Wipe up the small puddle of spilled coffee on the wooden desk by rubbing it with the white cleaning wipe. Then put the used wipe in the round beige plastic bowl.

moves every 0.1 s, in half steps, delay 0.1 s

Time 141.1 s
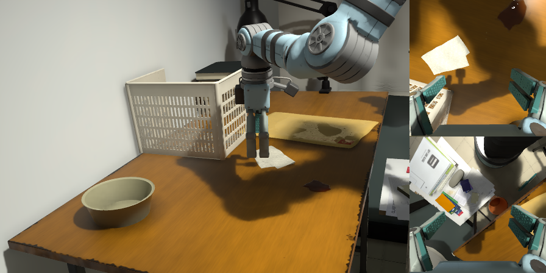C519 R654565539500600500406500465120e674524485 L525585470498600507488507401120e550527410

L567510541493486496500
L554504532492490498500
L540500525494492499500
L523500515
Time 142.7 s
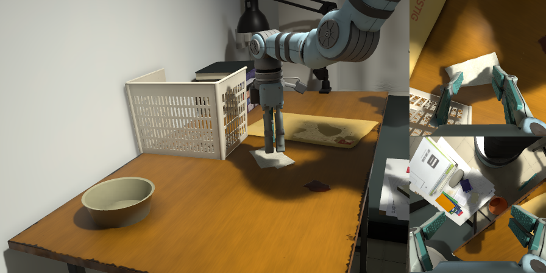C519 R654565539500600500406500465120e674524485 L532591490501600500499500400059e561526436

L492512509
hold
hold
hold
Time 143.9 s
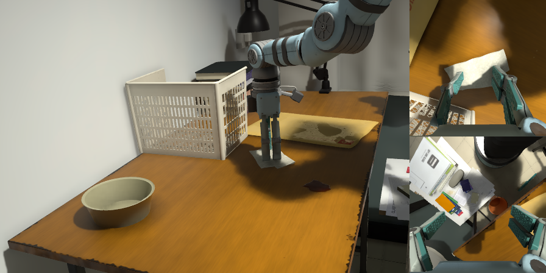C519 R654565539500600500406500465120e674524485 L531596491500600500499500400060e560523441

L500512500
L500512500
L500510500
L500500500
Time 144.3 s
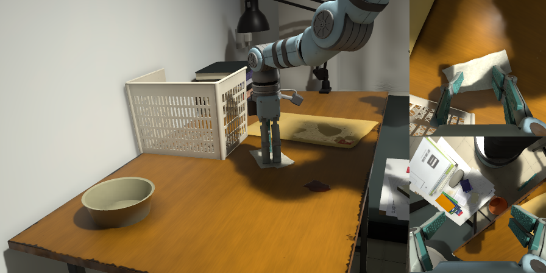C519 R655565539500600500406500465120e674524485 L531598491500600500499500400060e560522442

hold
hold
hold
hold
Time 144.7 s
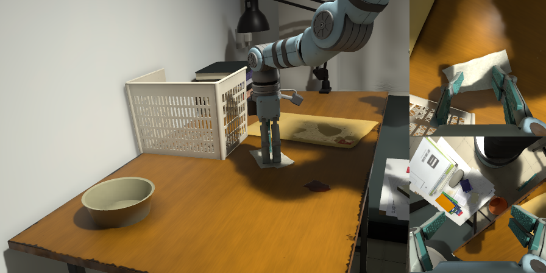C519 R654565539500600500406500465120e674524485 L531598492500600500499500400060e560522442

hold
L500500500500500500490
L500502500500500500490
L500502500500500500490
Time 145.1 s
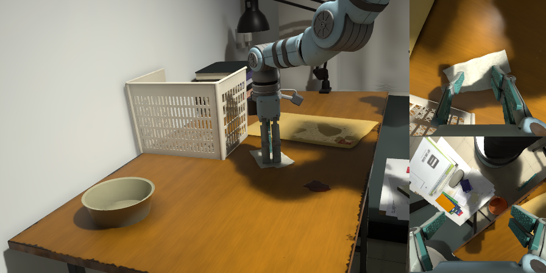C519 R654565539500600500406500465120e674524485 L531597492500600500499500400051e560522442

hold
L502504500500500500490
L502504500500500500490
L500504500500500500490
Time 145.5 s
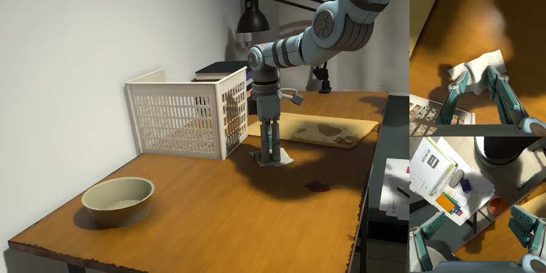C519 R655565539500600500406500465120e674524485 L531597492500600500499500400037e560522442

L500504498500500500490
L500504498500500500490
L500504500500500500490
L500504500500500500490
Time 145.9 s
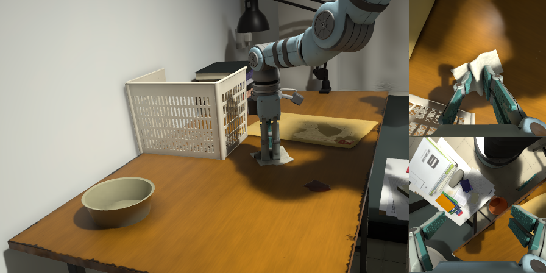C519 R655565539500600500406500465120e674524485 L531597491500600500499500400023e560522442

L500504500500500500491
L500502500500500500492
L500502500
L500502500500500500495
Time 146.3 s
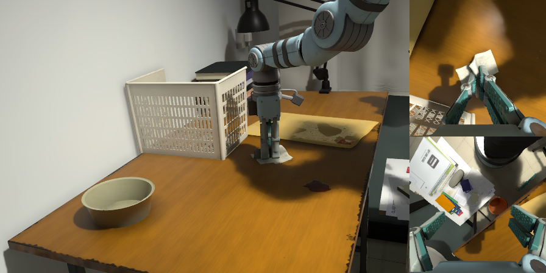C519 R654565539500600500406500465120e674524485 L531598492500600500499500400005e560522442

hold
hold
hold
hold
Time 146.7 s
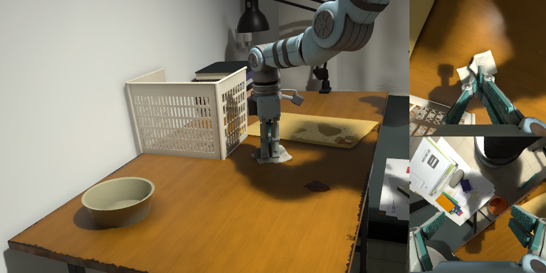C519 R655565539500600500406500465120e674524485 L531598492500600500499500400002e560522442

hold
L504476491
L513452478
L528444453
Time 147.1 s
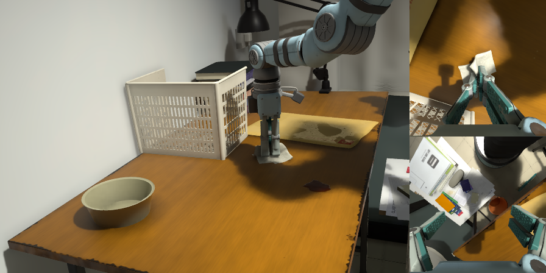C519 R654565539500600500406500465120e674524485 L532594491499600500499500400002e561523441

L543456432
L553474413
L557492406
L557506406
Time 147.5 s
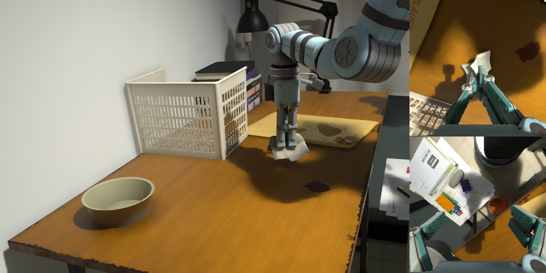C519 R654565539500600500406500465120e674524485 L541586476499600501499501400002e564532423

L553514415
L543530432
L531544449
L519548467
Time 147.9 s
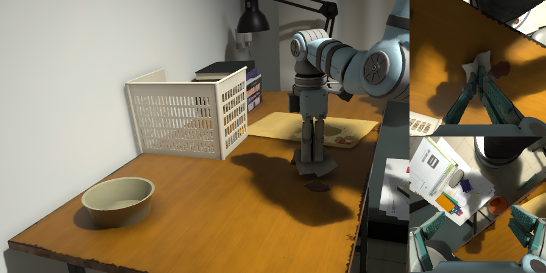C519 R654565539500600500406500465120e674524485 L551591460500600500499500400002e570537404

L512542482
L506526491
hold
hold
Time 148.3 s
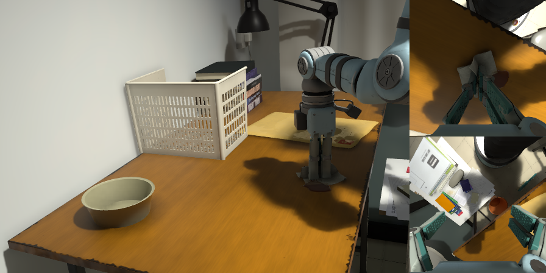C519 R654565539500600500406500465120e674524485 L553598457500600500499500400002e573537401

hold
L500502492
L499502477
L498502463
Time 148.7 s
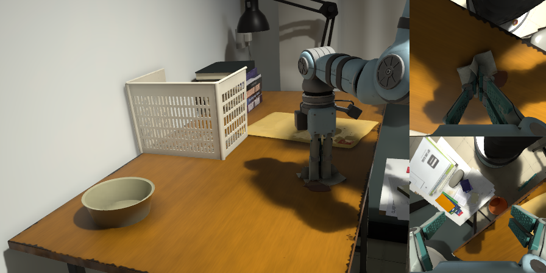C519 R654565539500600500406500465120e674524485 L553598456500600500499500400002e573537400

L496502452
L495502446
L496502444
L496504450
